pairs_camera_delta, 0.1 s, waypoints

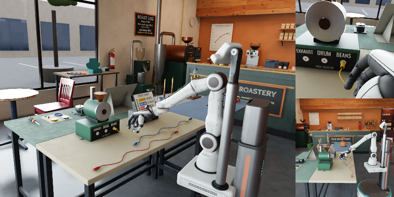R -120 228 1648, -51 86 -3, -58 -31 75, 15, tips 24 41 155, 25 93 157, 9 61 105, -14 57 94, -30 55 84. Base. Camera 691, 4 -97 -24

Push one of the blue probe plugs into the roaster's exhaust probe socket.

position x=+21 y=+15 z=-11 rotation rx=-1.7 ry=-12.9 rz=-5.3 grip=-1 thumb thumb_x=+0 thumb_y=+0 thumb_z=+0 index index_x=+0 index_y=+0 index_z=+0 middle middle_x=+0 middle_y=+0 middle_z=+0 little little_x=+0 little_y=+0 little_z=+0 | base forward=+0 left=+1 turn_left=+0.0
